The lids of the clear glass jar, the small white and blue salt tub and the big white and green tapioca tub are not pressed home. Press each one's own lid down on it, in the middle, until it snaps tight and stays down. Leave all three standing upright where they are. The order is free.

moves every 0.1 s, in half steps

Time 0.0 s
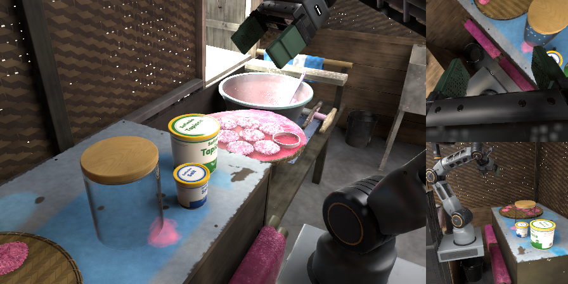C530 R516535384432563464457505590094e590534333

R500500500500500500460
R492504504500502500460
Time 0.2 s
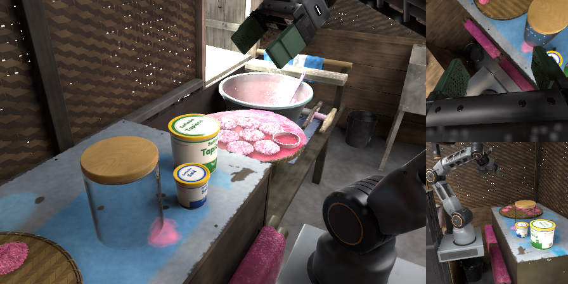C530 R516535384431563464457505590094e590534333

R476508507502504498460
R453518516502508496500
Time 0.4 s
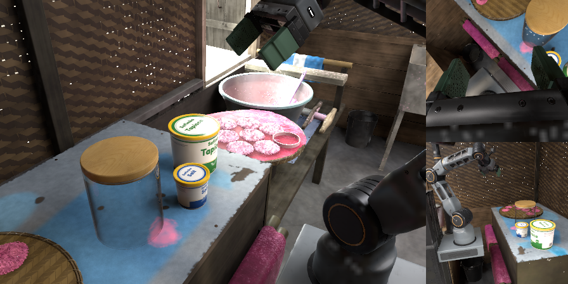C530 R513536385432564465459505591089e591534335

R433526522502512496500
R416536528504514494460
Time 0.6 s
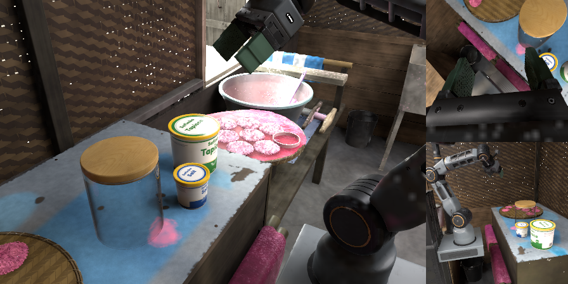C530 R505539388431566469463505593071e592532340

R408544529504516494460
R406550529504516494460
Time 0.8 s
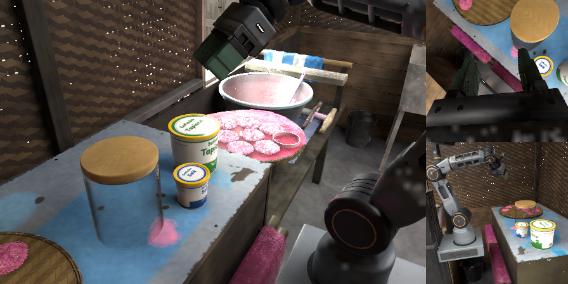C530 R495544391432568474468505595053e592530347

R408554529504518494460
R410560529504518494460
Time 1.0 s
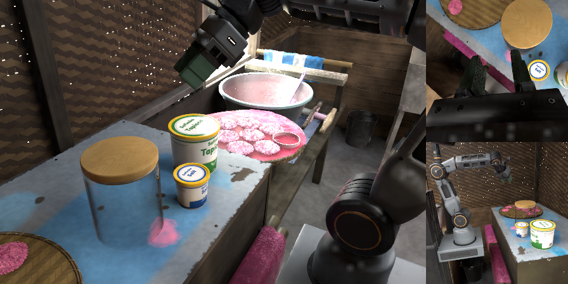C530 R485550394432570479474504597035e589527354

R414564528504518494461
R418568528504518494500
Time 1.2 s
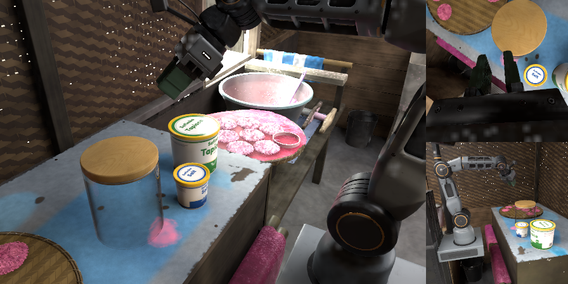C530 R477557396433572484480503598017e584525359

R421572526506518494500
R427576524506516494500
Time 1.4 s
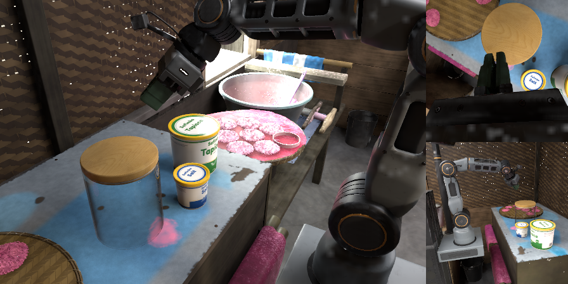C530 R468565399434574490487502599000e578524363

R435572523504516494500
R449562517502514496500
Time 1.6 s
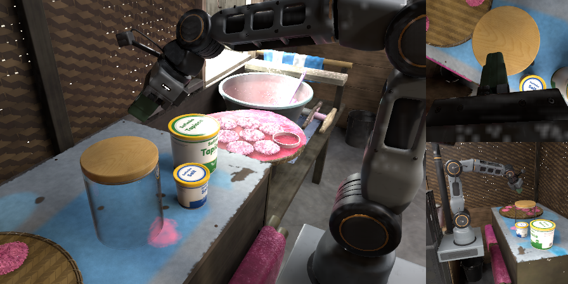C530 R462573401435576494492501600000e571524367

R465546512502510498500
R482526507502506498500
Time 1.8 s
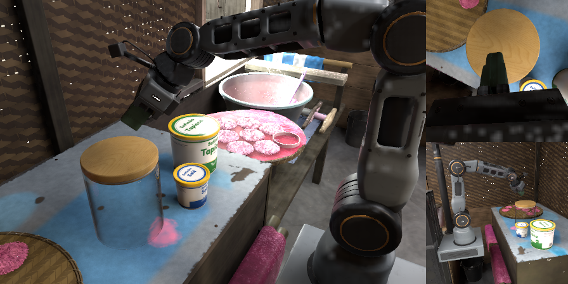C530 R459577402436576497495500600000e567524369

R494510504
hold
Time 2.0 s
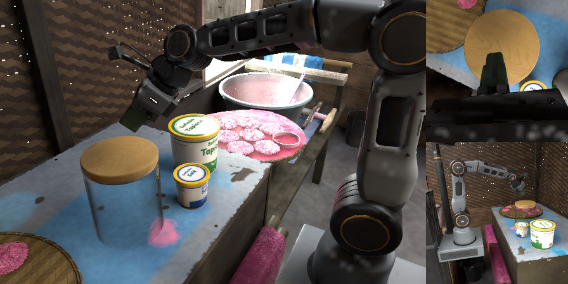C530 R458578403436577497496500600000e566524369

hold
R498500500
R490506501
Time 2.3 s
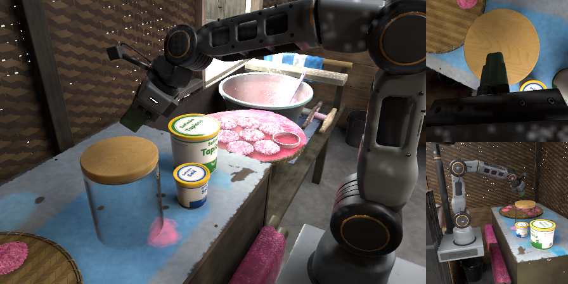C530 R458578403436577497496500600000e566524369

R478512501
R464524502
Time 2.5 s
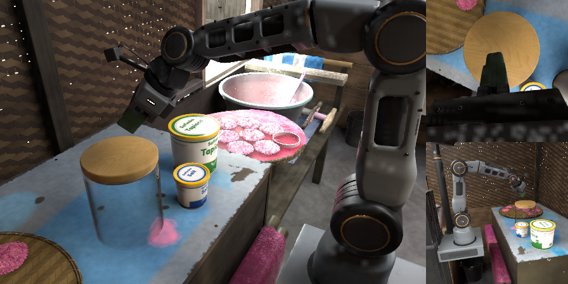C530 R456579403436577497496500600000e564524370

R456534502
R462542502
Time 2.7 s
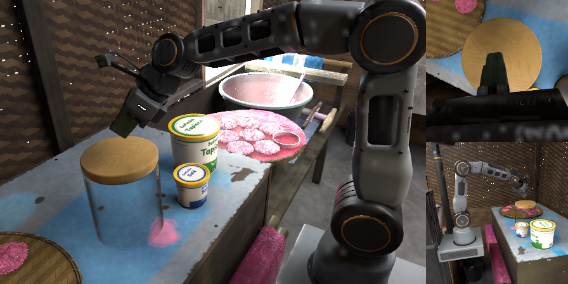C530 R451583403436577497496500600000e559525372

R476540501
R490534499
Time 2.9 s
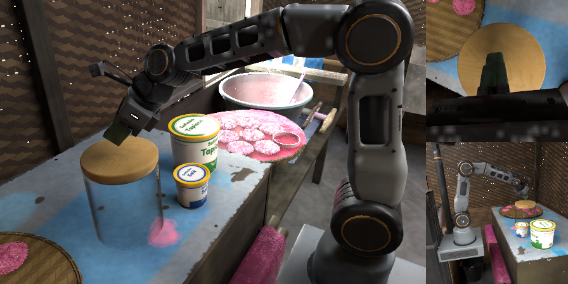C530 R448587403436577497496500600000e556525373

R498526500
R500522500
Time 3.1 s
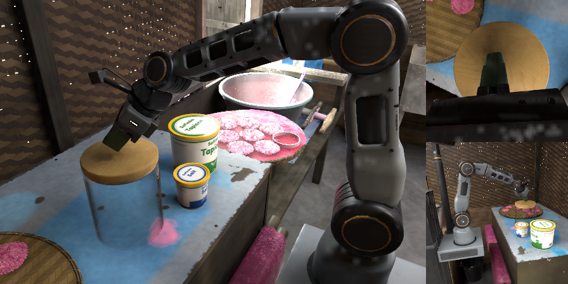C530 R448590403436577497496500600000e555526374

R502520500
R500520500
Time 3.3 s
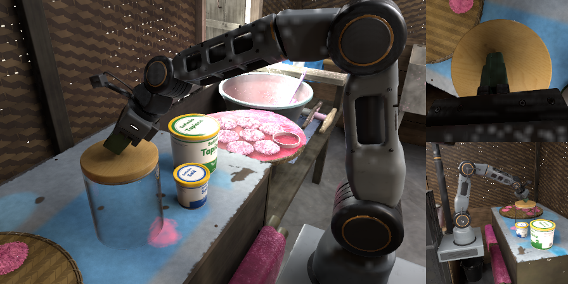C530 R448591403436576497496500600000e554526374

R500524500
R500524500
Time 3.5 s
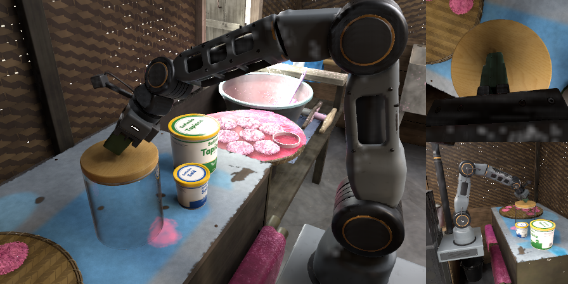C530 R448592403435576498496499600000e554526374

hold
hold
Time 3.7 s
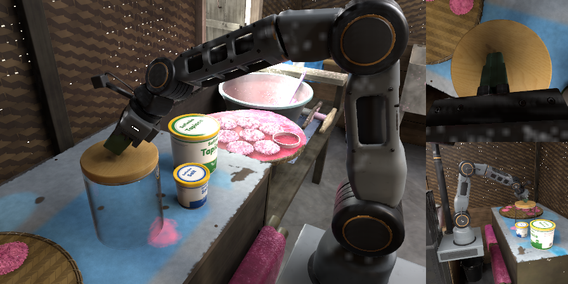C530 R448592403435576498496499600000e554526374

R500510500
R502494502
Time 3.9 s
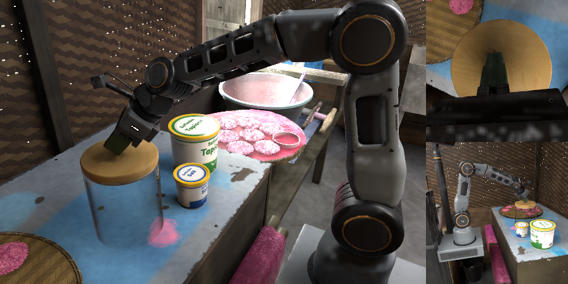C530 R448592403435576497496500600000e554526374

R516478507
R533462516500500502500
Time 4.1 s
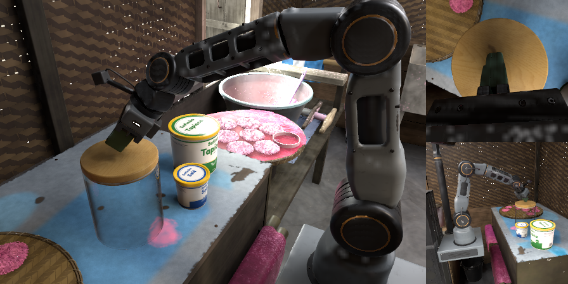C530 R450589404436577497496500600000e556526374

R559466527
R578478536
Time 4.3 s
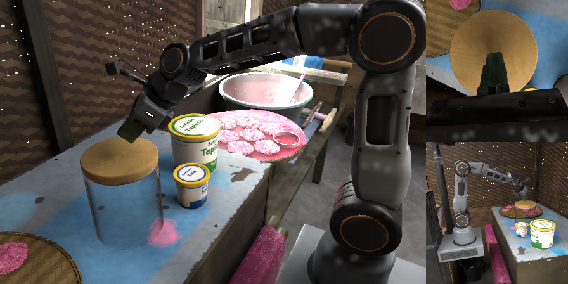C530 R457586407435576497496500600000e561525372

R590492541500500502500
R592504541
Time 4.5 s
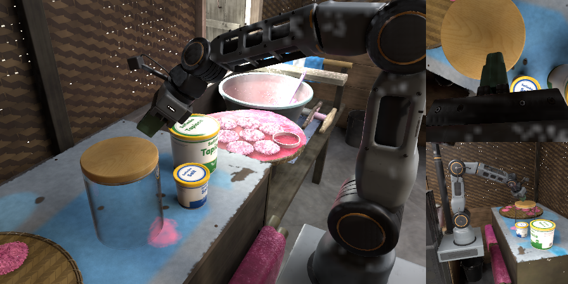C530 R467585412434575497496500600000e567524370

R590520541
R586530541500500500500
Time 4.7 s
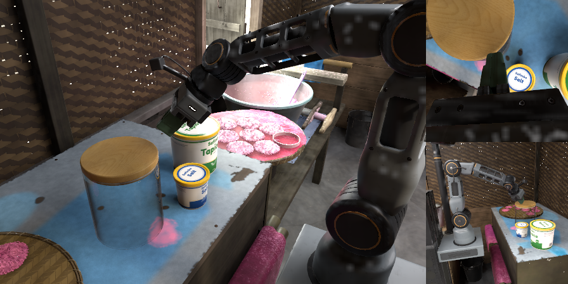C530 R476587416434575497496500600000e571524367

R580544538500502502500
R574558534
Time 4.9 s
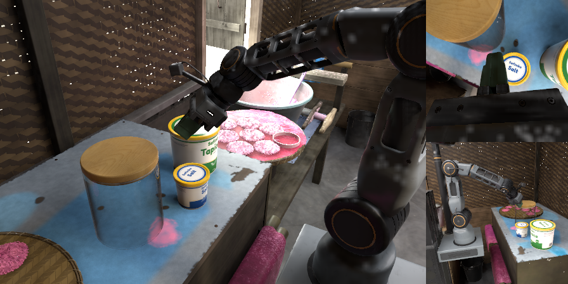C530 R484592420433574498496500600000e573524365

R557568525500500500500
R537570516500500500500
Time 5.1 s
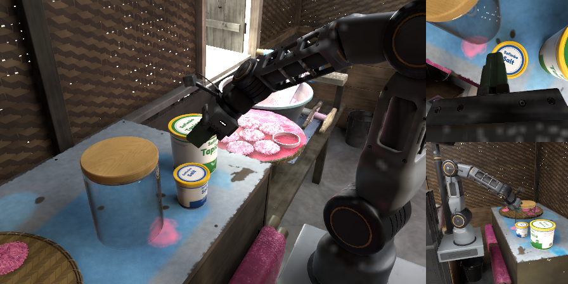C530 R490599422433574497496500600000e572524365

R520558509
R508540504500500500500
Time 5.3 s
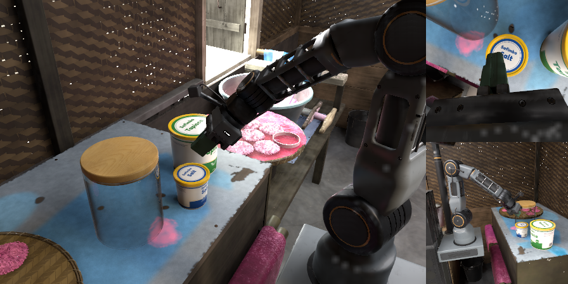C530 R492605423433574498496500600000e571524367

R502520502
hold
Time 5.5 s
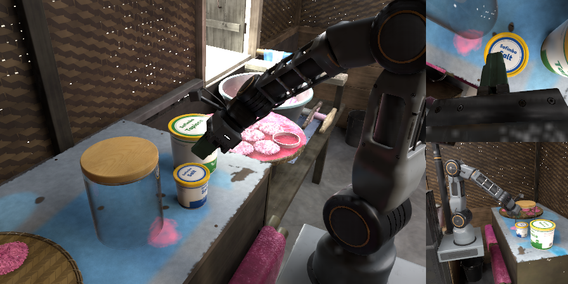C530 R492607423433574498496500600000e570524368

hold
R500500498
R498502500
R490508503
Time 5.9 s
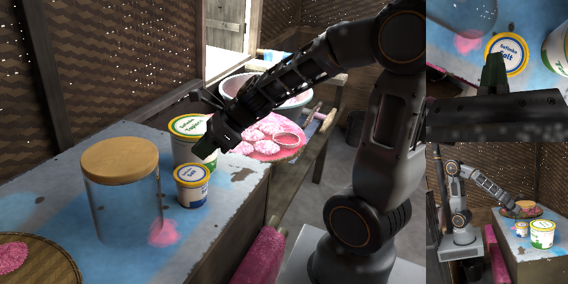C530 R492607423433574498496500600000e570524368

R479516509
R469530514
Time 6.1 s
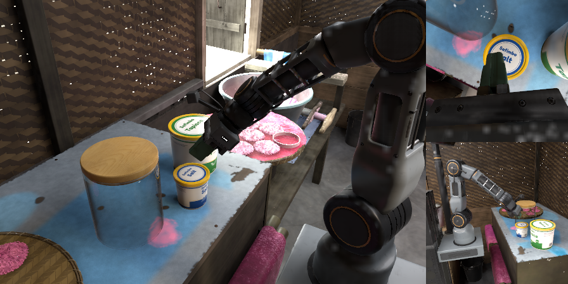C530 R489608424433574498496500600000e568524371

R465542516
R473546513
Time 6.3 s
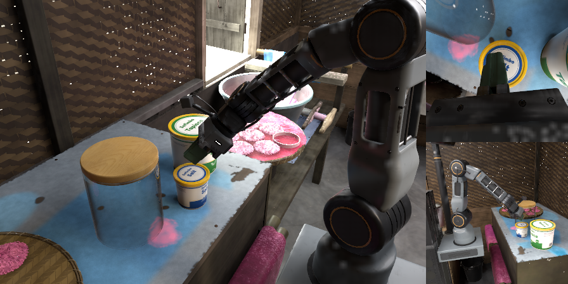C530 R486613425433574498496500600000e563524375

R488540505
R498532502
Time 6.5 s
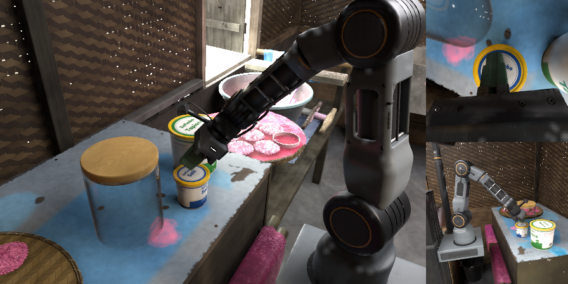C530 R484617426433574498496500600000e560525379

R500524500
R500520500
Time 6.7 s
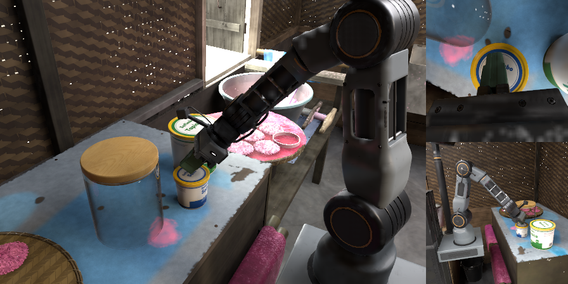C530 R484619426433574498496500600000e559526380

R500524500
R500526500
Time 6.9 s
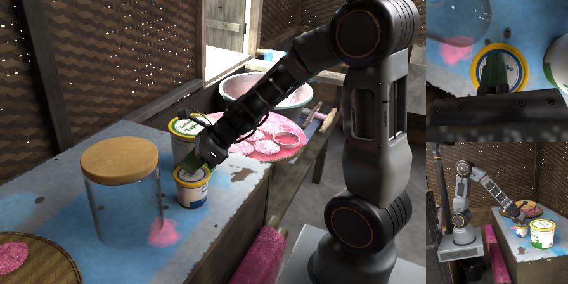C530 R484619426432573498496499600000e559526381

R500526500498500498500
hold
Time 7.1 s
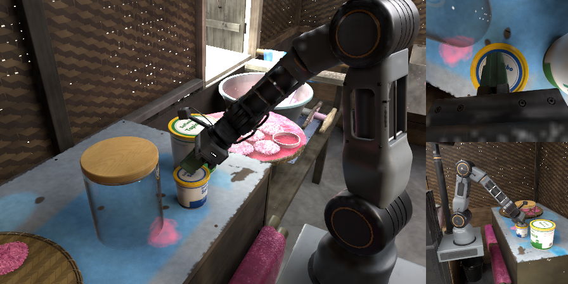C530 R484619426431573498496499600000e559526381

hold
R500510500
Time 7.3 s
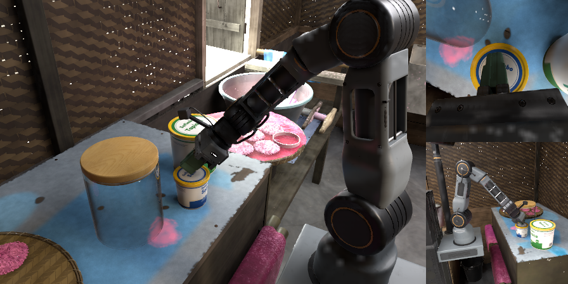C530 R484619426431573498496499600000e559526381

R500494500498502496500
R500466508498508496500
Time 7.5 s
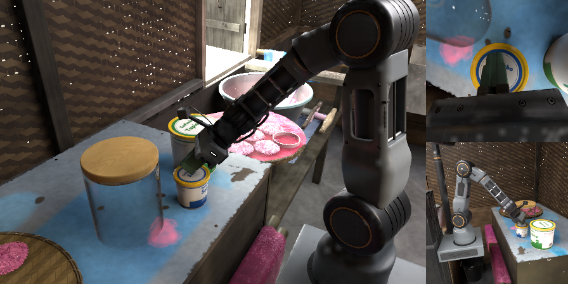C530 R484619426432574498497500600000e560526380

R501438518500514498500
R502422540500520498500
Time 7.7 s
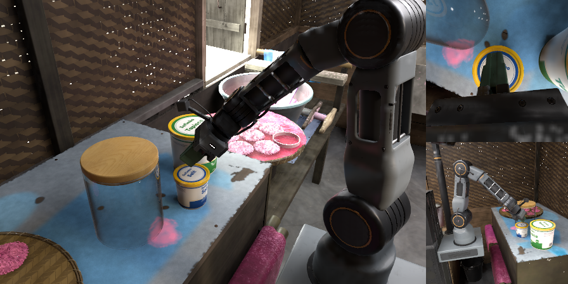C530 R484613428433574501502500600000e562525377

R501420564500526496500
R502428584500528496500
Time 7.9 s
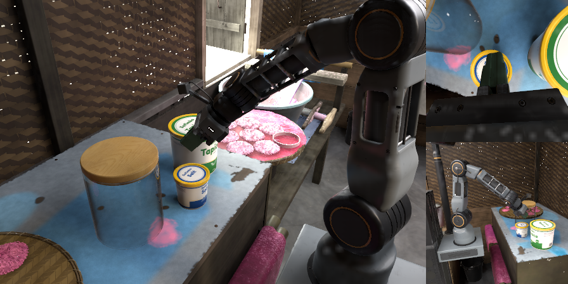C530 R484604434434575507511500599000e564524375

R503440594500528496500
R503454598500528498500
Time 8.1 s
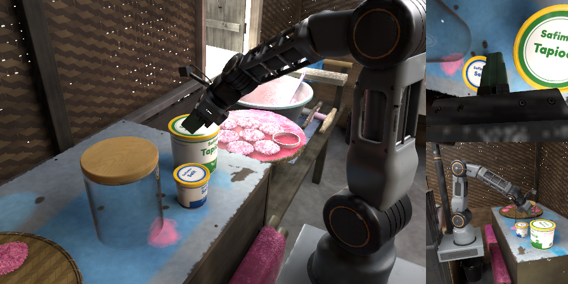C530 R485598444436576513521500598000e564525376

R503470592500526498500
R502486572500518498500
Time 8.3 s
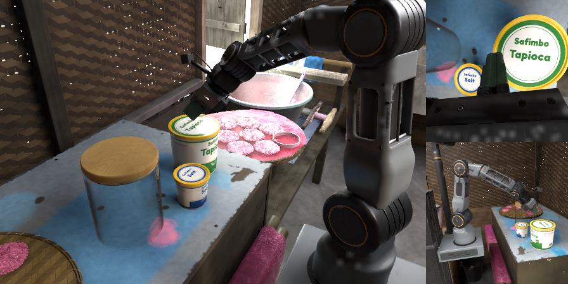C530 R485594454438576519530500595000e562525380

R501496550500512498500
R501502524
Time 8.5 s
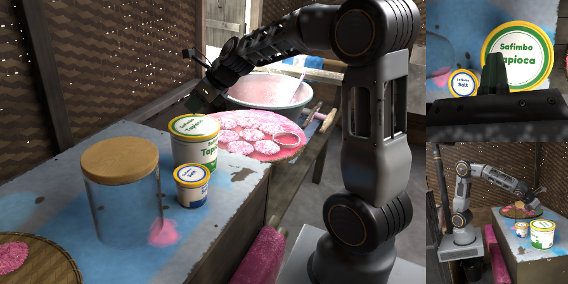C530 R486593460440577521534500594000e560526383

hold
R500500500502502500500
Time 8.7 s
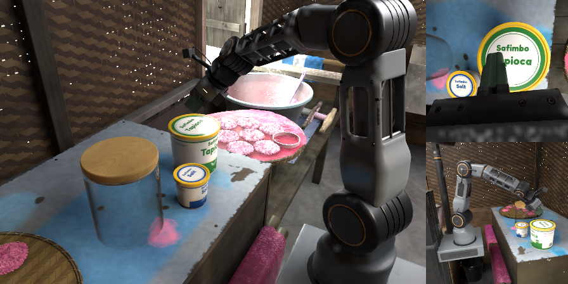C530 R486594461440577522535500594000e560526383

hold
hold
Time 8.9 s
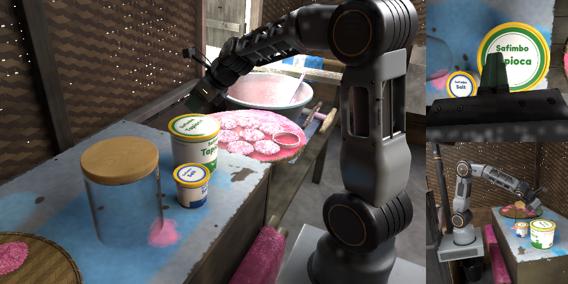C530 R486594461440577523536500593000e560526383

R498508508
R497516520
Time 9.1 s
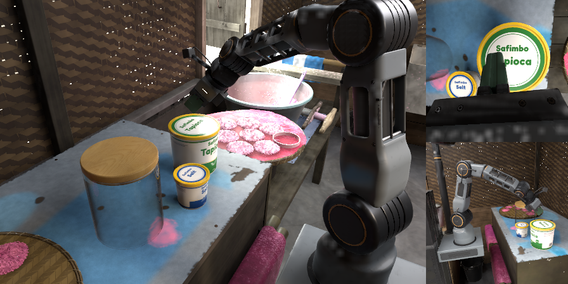C530 R485594461440577523536500593000e559526384

R494532532
R492542536
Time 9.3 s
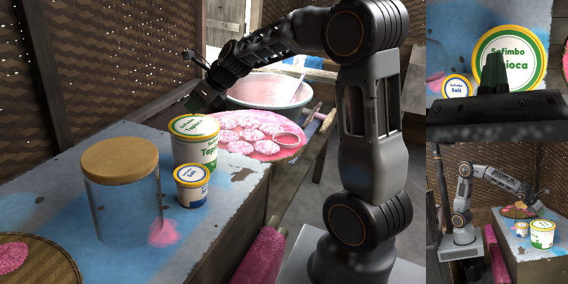C530 R485597464440577523536500593000e558527387

R493546528
R497540514
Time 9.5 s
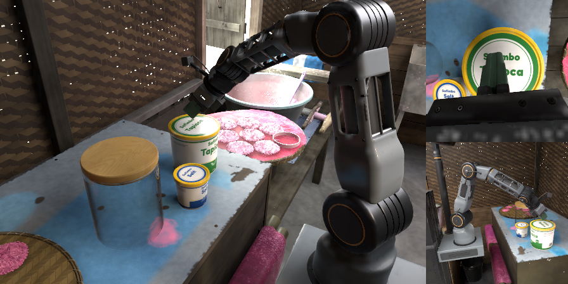C530 R484602468440577523535500594000e555529391

R500532504
R502524500
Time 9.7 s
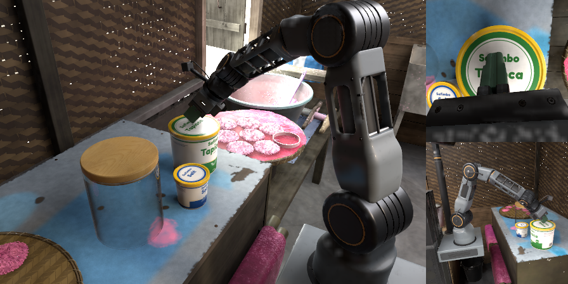C530 R484605468440577523536500593000e554530392

R500522500
R500526500
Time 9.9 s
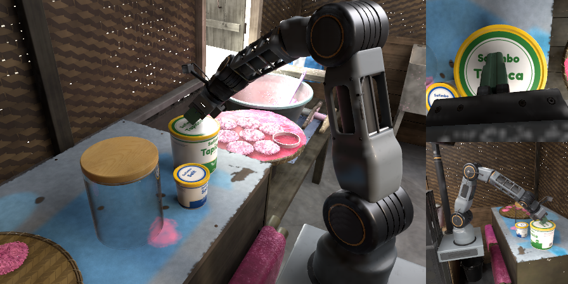C530 R484606468440576524536499593000e554530393

R500534500
R500540500
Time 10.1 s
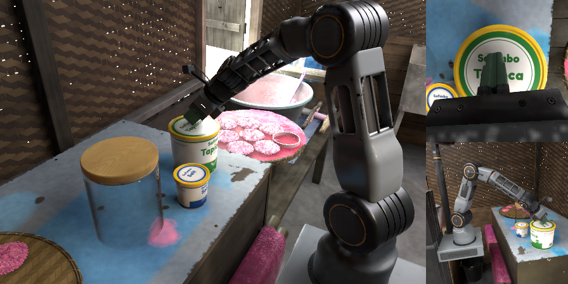C530 R484606468439576524536499593000e554530393

hold
R500542500
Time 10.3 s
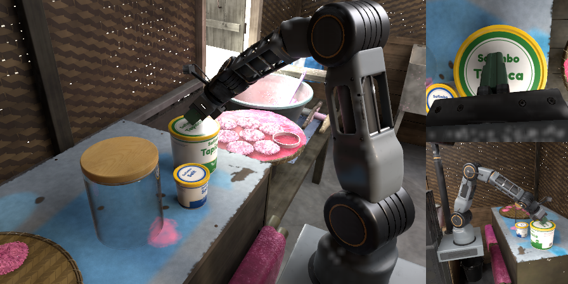C530 R484606468439575525536499593000e554530393

hold
hold
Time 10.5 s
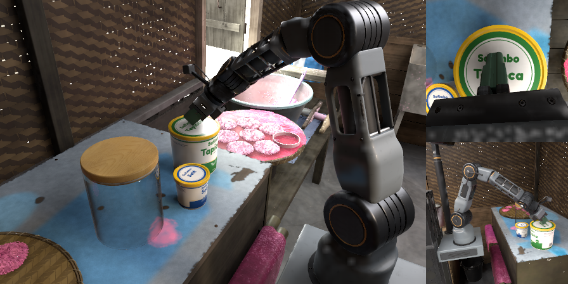C530 R484606468439575525536499593000e554530393

R500520500
R500496498494498496540
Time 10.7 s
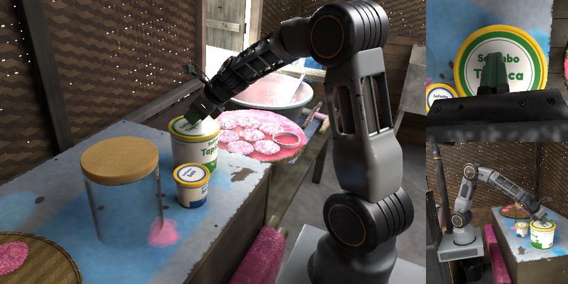C530 R484606468439576524536499593000e554530393

R504470496496498498540
R509442490500500498540
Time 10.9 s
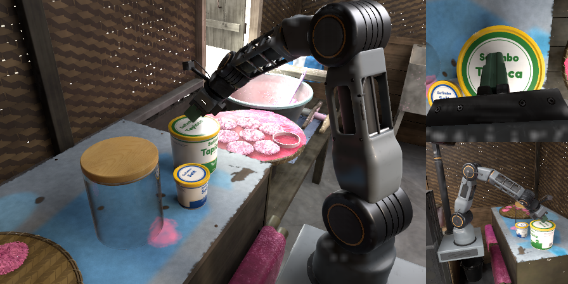C530 R485603468439576522535500594000e555529392

R523428473502500498540
R536424458500500500540
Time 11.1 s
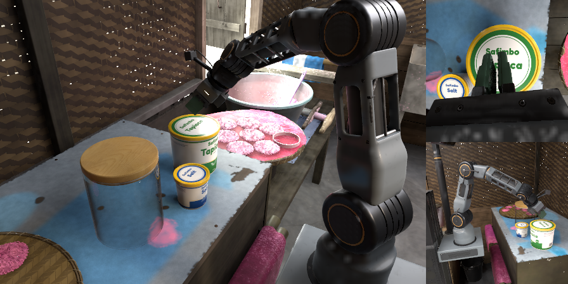C530 R487595465440577523535500594012e558527387

R551432445500500500540
R557444437500500500540
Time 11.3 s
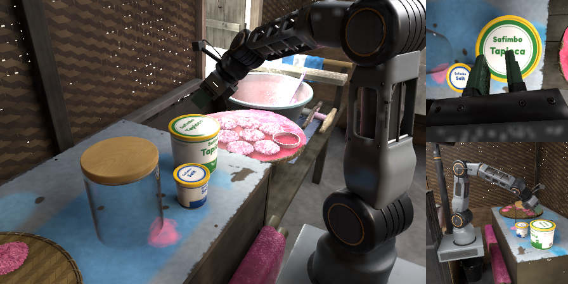C530 R493588458440576523535499594030e563525379

R558460435498500500540
R553474441498500500540
